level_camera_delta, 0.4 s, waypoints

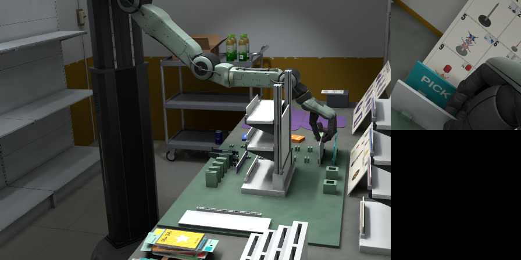R 458 611 1786, 0 100 0, 95 0 -31, 2, tips 20 44 149, 31 65 150, 8 65 150, -13 49 80. Base. Camera 705, -1 30 95, 100 5 0

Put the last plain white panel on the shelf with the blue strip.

R500483500500500500498t501516495i498495498m499493496r500500495 B500500500
